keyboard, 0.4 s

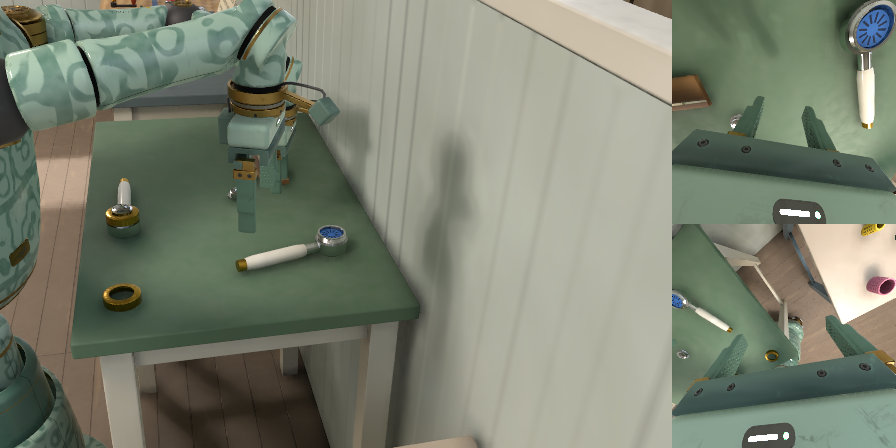R -79 418 796, -1 100 1, -12 1 -99, 110. L -81 600 1227, 1 100 0, -12 0 -99, 54. Camera 1548, 2 49 87, 100 -5 0

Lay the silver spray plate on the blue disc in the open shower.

L> a58 f4 w58
